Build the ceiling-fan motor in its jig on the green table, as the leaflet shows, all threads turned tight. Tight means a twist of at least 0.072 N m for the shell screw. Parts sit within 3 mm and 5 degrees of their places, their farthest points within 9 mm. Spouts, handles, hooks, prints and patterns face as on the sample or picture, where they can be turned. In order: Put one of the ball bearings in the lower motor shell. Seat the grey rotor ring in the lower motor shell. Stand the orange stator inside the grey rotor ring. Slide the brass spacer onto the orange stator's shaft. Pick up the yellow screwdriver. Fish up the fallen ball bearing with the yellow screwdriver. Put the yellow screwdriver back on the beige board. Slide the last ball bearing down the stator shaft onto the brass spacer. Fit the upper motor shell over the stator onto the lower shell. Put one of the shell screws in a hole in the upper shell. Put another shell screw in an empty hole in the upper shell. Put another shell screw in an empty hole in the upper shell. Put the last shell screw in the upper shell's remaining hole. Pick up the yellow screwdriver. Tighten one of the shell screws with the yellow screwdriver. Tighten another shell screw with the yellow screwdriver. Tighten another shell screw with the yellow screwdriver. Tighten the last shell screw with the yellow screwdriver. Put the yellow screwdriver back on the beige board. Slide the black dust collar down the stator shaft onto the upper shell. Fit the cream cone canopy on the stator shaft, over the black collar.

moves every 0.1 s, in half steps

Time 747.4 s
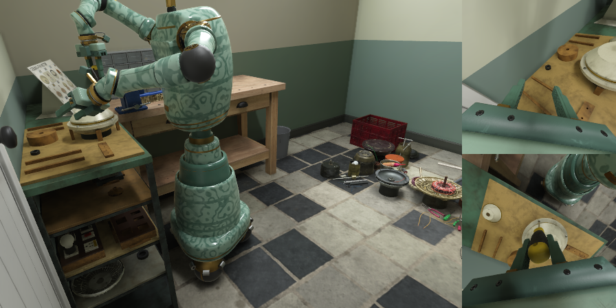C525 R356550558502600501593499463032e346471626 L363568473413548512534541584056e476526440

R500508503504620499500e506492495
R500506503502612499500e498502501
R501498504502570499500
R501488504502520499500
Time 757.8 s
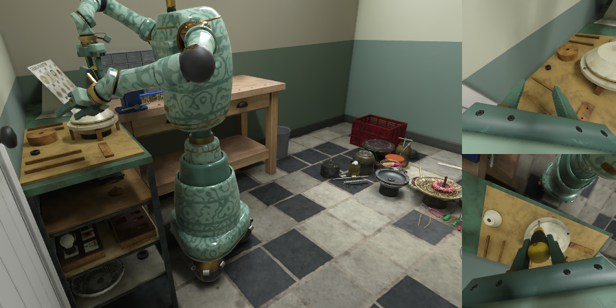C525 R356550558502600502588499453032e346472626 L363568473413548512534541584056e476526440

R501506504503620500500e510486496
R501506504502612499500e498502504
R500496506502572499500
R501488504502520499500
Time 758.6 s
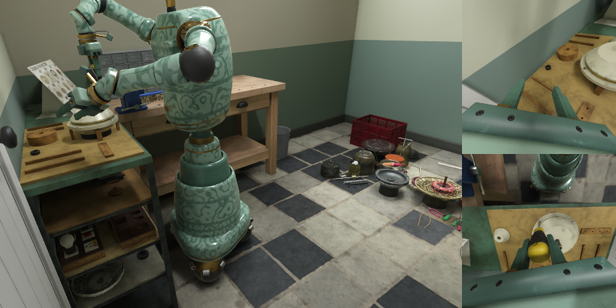C525 R356549558502600503578500438032e344475627 L362568473413548512534541584056e476526440

R501500502500384500500
R501498502500384500500
R502498499500384500500
R500500500502386499500
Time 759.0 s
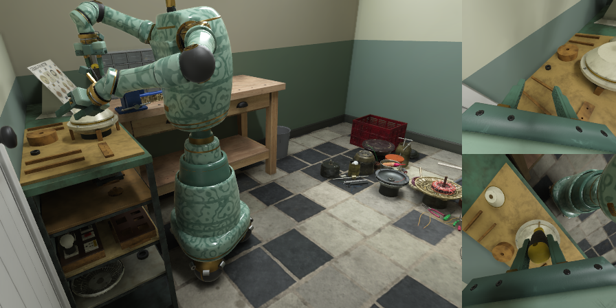C525 R356548558501600503600499509032e339485627 L363568473413548512534541584056e476526440

R501500502502386499500
R501500502499384498500
R501500502499384498500
R500498500500384500500
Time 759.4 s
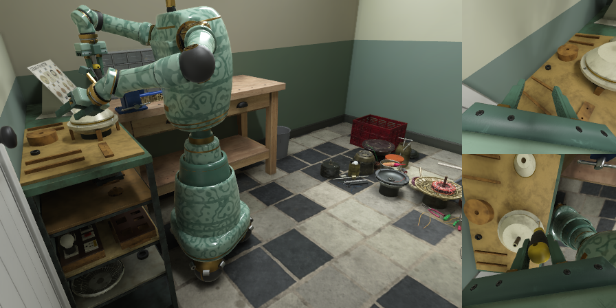C525 R356549558499600502547498588032e335494627 L362568473413548512534541584056e476526440

R502498499500386500500
R503500500500384500500
R501500502500384500500
R500500500500384500500
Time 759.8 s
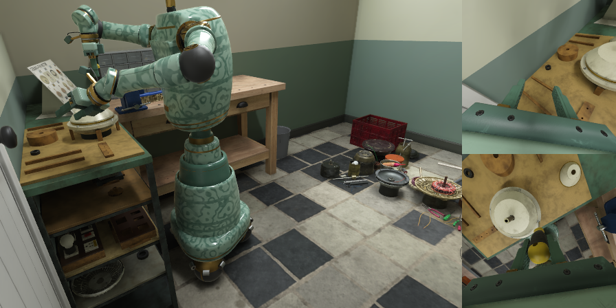C525 R356548558498600501473499596032e333504626 L362568473413548512534541584056e476526440

R502500499502386499500
R503498500502384499500
R501498502499384498500
R501500502499384498500e499532498
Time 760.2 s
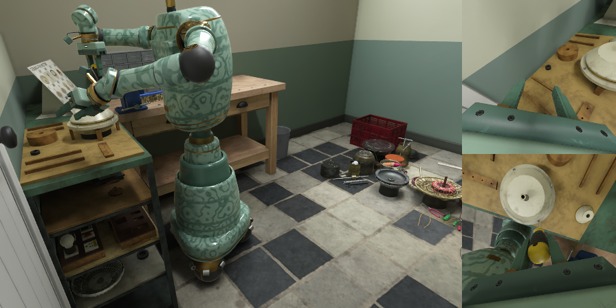C525 R356548558500600499405500531032e332513625 L362568473413548512534541584056e476526440

R500502500500386500500e499516498
R502502499500392500500e498510501
R502508499500434500500e500506503
R501514502500478500500e501504504
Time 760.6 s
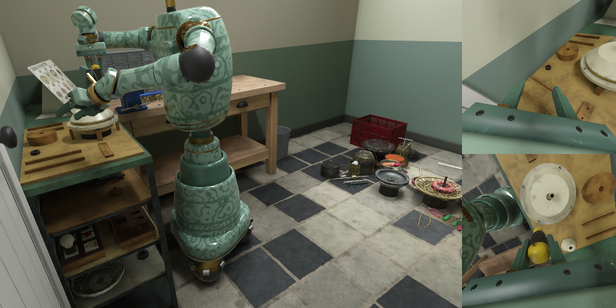C525 R356549558501600498407500463032e332516624 L362568473413548512534541584056e476526440

R503510503500496500500e500504506
R501508502e498506504
Re498506501
hold
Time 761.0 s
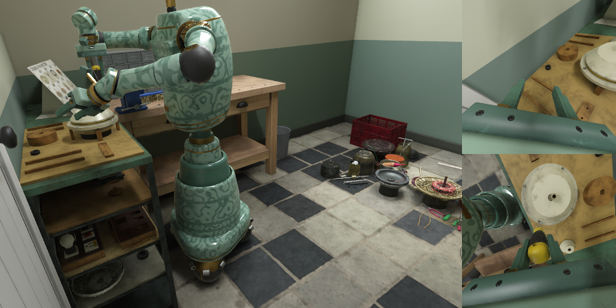C525 R356550558501600498409500459032e332516625 L363568473413548512534541584056e476526440

R500508503500510500500
R500508503500550500500
R500508500502594499500
R500508500503614500500
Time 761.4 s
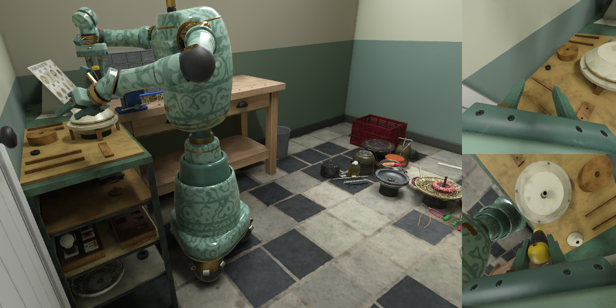C525 R356550558501600498400500493032e333512626 L363568474413548512534542584056e476526440

R500508500501618502500
R500508503501620502500
R498508501501616502500
R498508501501596502500
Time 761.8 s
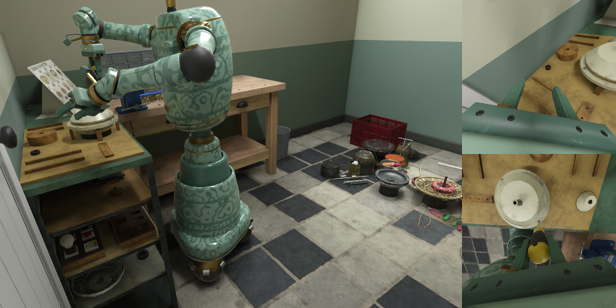C525 R356550558499600499430500572032e334502628 L363568474413548512534541584056e476526440

R498508501501576502500
R498508501501568502500
R498508501501566502500
R500508503501566502500
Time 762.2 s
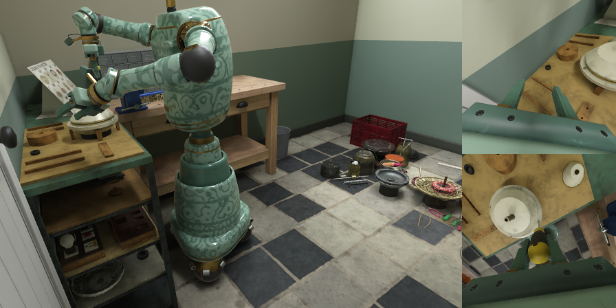C525 R356550558499600500470500595032e335496627 L363568473413548512534541584056e476526440

R498508504501566502500
R497508503503566500500
R497508503503564500500
R500500500500490500500
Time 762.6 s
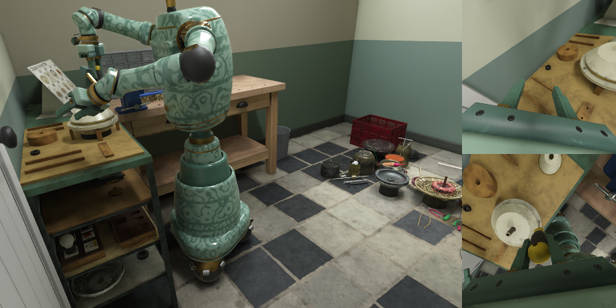C525 R356550558499600501517500599032e337491628 L363568473413548512534541584056e476526440

hold
hold
hold
hold
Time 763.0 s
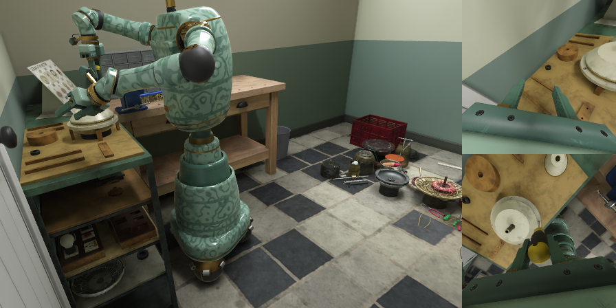C525 R356550558499600500507500600032e336492628 L363568473413548512534541584056e476526440

R502490499501500502500
R504480499503494503500
R516472500501456502500
R526468499500416500500
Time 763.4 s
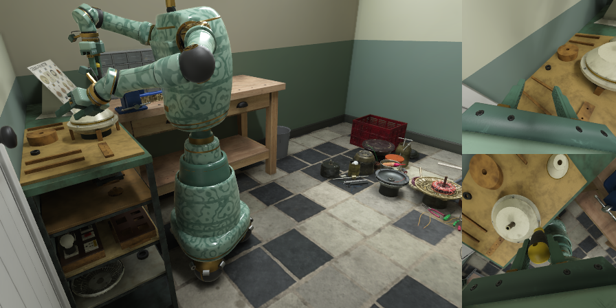C525 R357547558498600501501499600032e337491627 L362568473413548512534541584056e476526440

R537476491500396500500
R550488478500394500500
R555494460500396500500
R555496444500394500500
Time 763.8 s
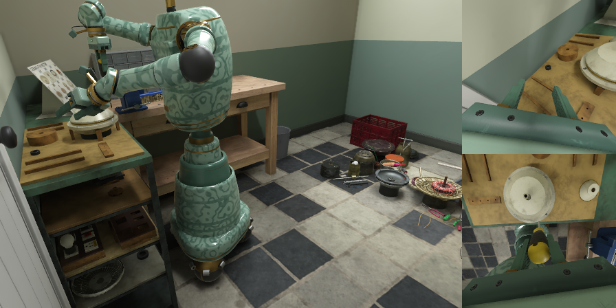C525 R366543554498600499431499573032e335495618 L362568474413548512534541584056e476526440

R546500434499394498500
R532502427499394498500
R516504430500394500500
R501506438500394500500
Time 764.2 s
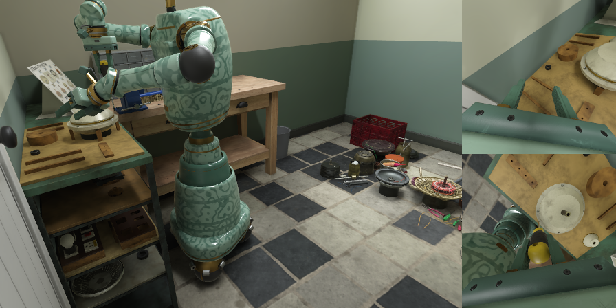C525 R374543538500600498400500490032e337505599 L362568473413548512534541584056e476526440

R493506456499396498500
R491508471499402498500e508544472
R492506488500440500500
hold
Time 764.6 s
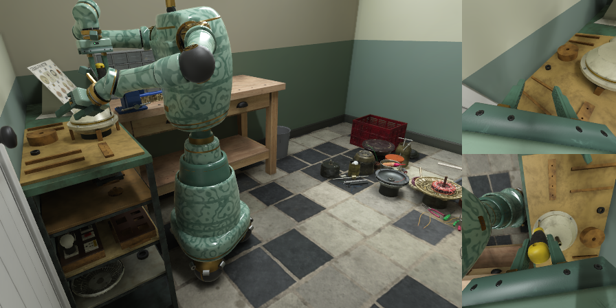C525 R373545531502600499427501431032e339513592 L362568473413548512534541584056e476526440

R501498502
R501498502500500500500
hold
R501500502500498500500
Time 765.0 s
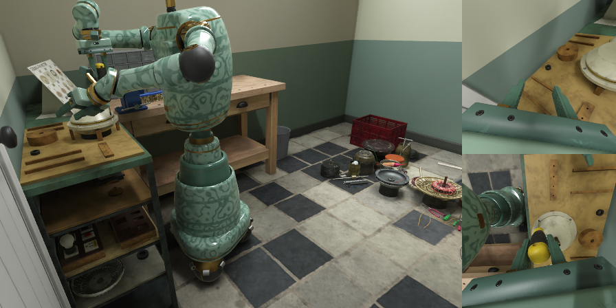C525 R373545531502600499428501430032e339513592 L362568473413548512534541584056e476526440

R501510502500484500500
R501520502500472500500
R501516502500478500500
R500506500
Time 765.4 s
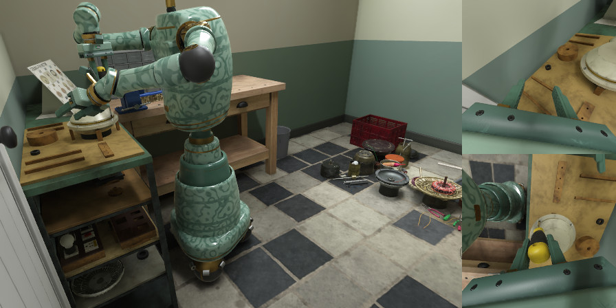C525 R373548531503600499439501421032e339518592 L362568473413548512534541584056e476526440

R500504500
R501506502
R501508502
R501512502
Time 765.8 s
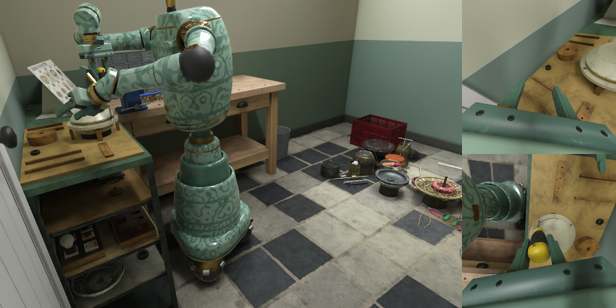C525 R373549531502600499439500421032e339518592 L363568473413548512534541584056e476526440

hold
hold
hold
R500512500502548499500
R500512500500598500500
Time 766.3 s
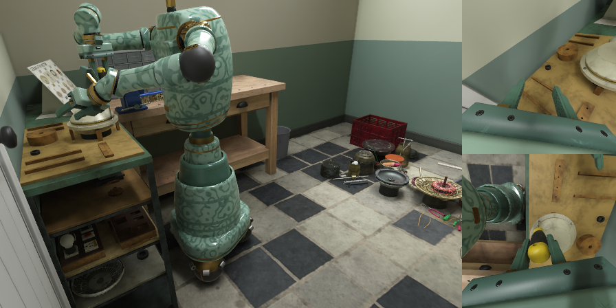C525 R373549531502600498429500430032e339517592 L363568474413548512534541584056e476526440

R501512502500616500500e496464511
R498512501500618500500
R498512501500618500500
R498512501500620500500
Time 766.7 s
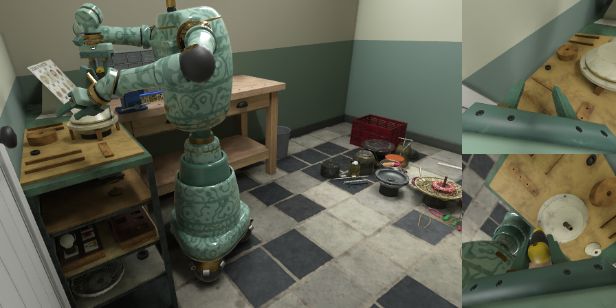C525 R373549531500600498400501510032e338506595 L363568474413548512534541584056e476526440

R500512500501620502500
R499512498501620502500
R497512500501620502500
R497510503501620502500
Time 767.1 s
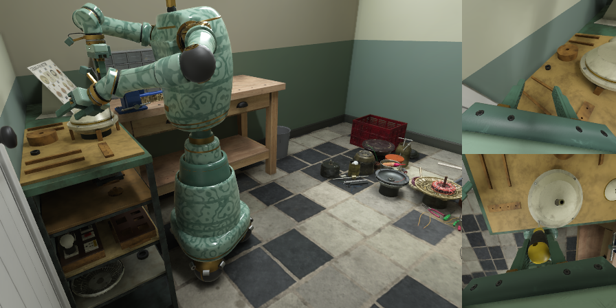C525 R373549531499600499445500583032e340494596 L363568474413548512534541584056e476526440

R497510503501620502500
R498510501501618502500
R498510501503618503500
R498510501504618502500
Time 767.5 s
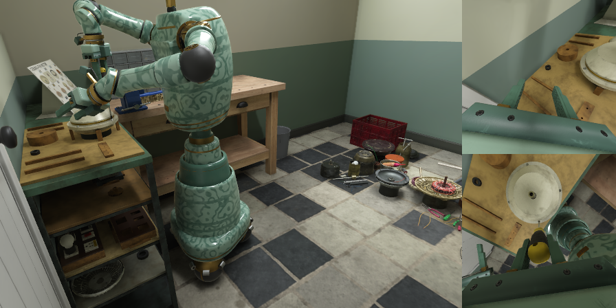C525 R373549531499600501519500598032e345482596 L363568474413548512534541584056e476526440

R497510503503620500500
R498510504501620502500
R500510503504620502500
R500510503504620502500
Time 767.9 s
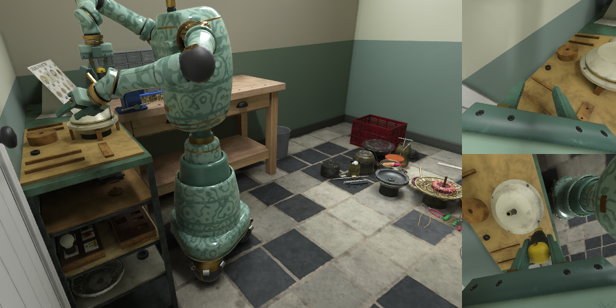C525 R373549531500600502593499537032e352472596 L363568474413548512534541584056e476526440

R500510503503618500500e532466491
R498508504503618500500e514486495
R498508504503620500500e500502497
R498506504503610500500e494506500
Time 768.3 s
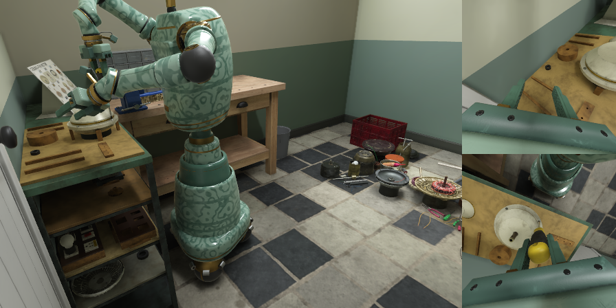C525 R373550531502600502587499451032e355468596 L363568473413548512534541584056e476526440

R500498503503570500500
R500490503503518500500
R500488503503456500500
R501494502500410500500
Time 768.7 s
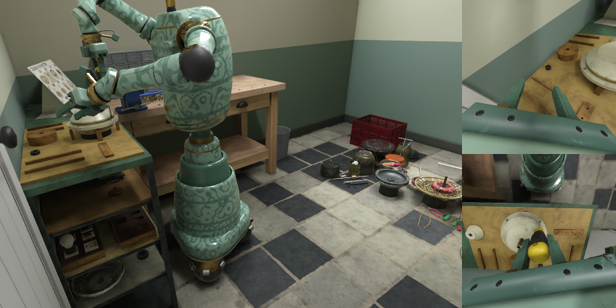C525 R373548531502600503579500439032e354469596 L363568473413548512534541584056e476526440

R501498502500390500500
R501500502500386500500
R501500502500384500500
R500500500502384499500
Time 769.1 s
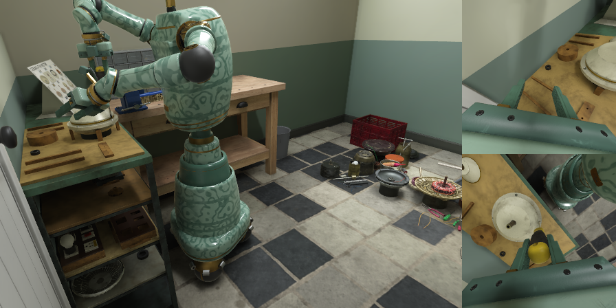C525 R373548531500600503598499520032e347479596 L363568473413548512534541584056e476526440

R500500500502384499500
R500500500500386500500
R501500502500384500500
R501500502500386500500
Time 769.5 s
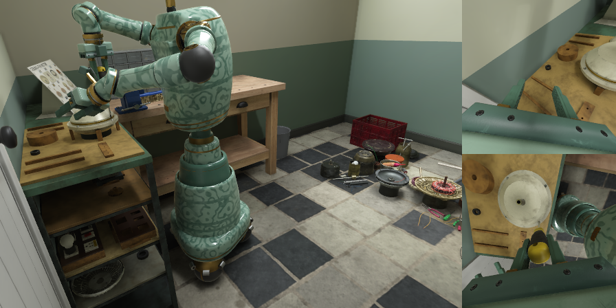C525 R373548531498600503557499582032e342491595 L362568473413548512534541584056e476526440

R500498500500386500500e487542498
R500498500502384499500
R500500500502384499500
R501500502499386498500
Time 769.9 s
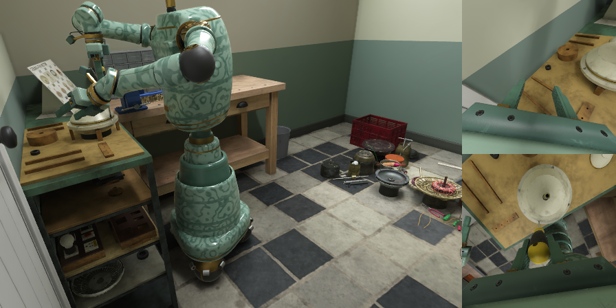C525 R373548531498600501463499593032e339501594 L363568473413548512534541584056e476526440

R501500502499384498500
R501500502500384500500
R503500500500384500500e501558489
R503500500500384500500e501544492
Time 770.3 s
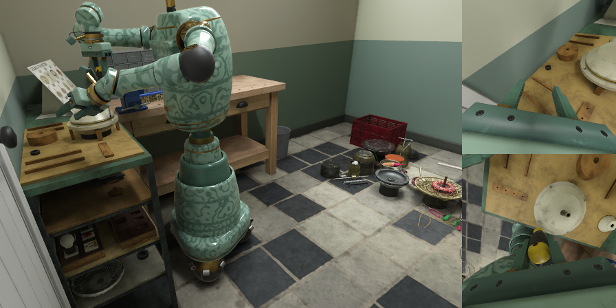C525 R373548531499600498405500531032e338513593 L362568473413548512534541584056e476526440

R500500500500384500500e500516497
R500498500502384499500e500504500
R500498500502384499500e500500500
R503502500500392500500
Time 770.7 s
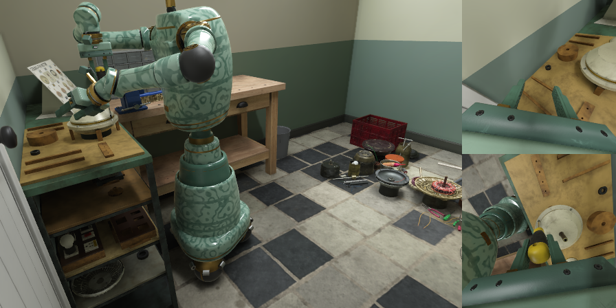C525 R373548531502600499410501457032e339515592 L362568473413548512534541584056e476526440

R501508502499434498500
R501514502499476498500
R501510502
hold
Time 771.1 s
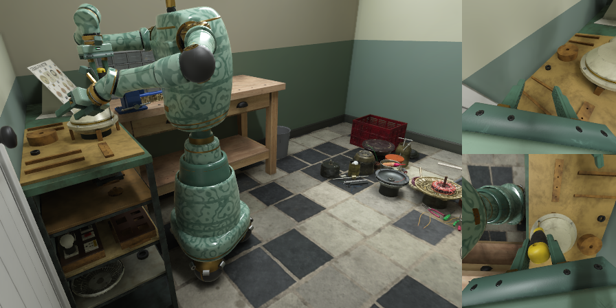C525 R373549531503600498435500424032e339519592 L363568473413548512534541584056e476526440

hold
hold
R500508500500550500500
R500508500500600500500
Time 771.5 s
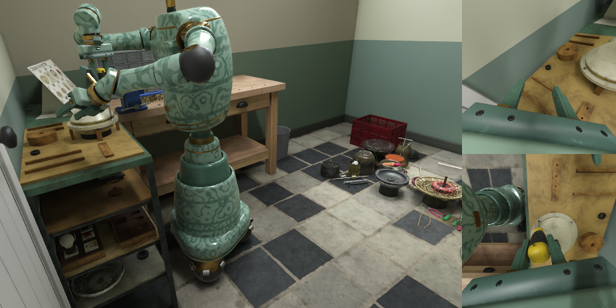C525 R373549531502600498431500427032e338517592 L363568473413548512534541584056e476527440

R500508500500618500500
R500508500501620502500
R500508500501618502500
R498508501501620502500
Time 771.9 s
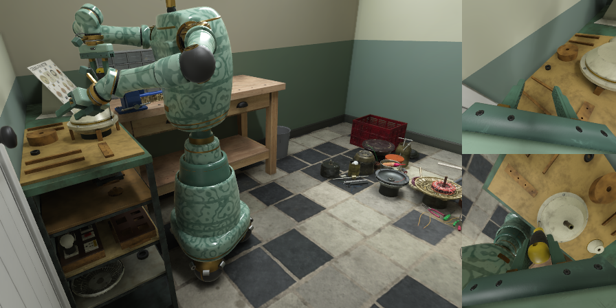C525 R373549531500600498401501515032e338505595 L363568474413548512534541584056e476527440

R498508501501622502500
R498508501501620502500
R498508501501620502500
R498508501501620502500
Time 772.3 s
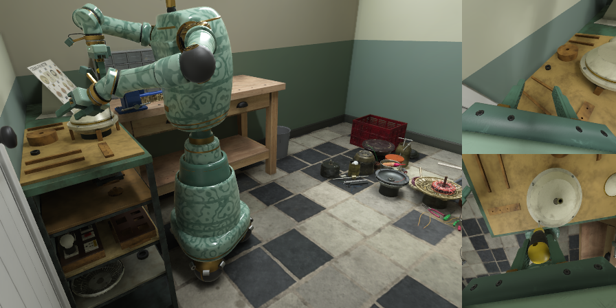C525 R373550531499600499449500586032e341493596 L363568473413548512534541584056e476527440

R498508501501620502500
R498508501503620503500
R498508501503620503500
R497508503503620503500
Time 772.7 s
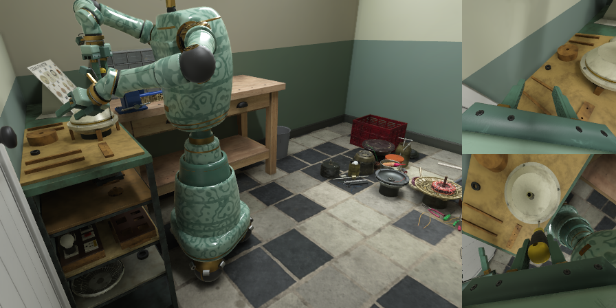C525 R373550531499600501535499594032e346481596 L363568473413548512534541584056e476527440

R498508504503620500500
R498508504503620500500
R500508503504620502500
R500508503504620502500
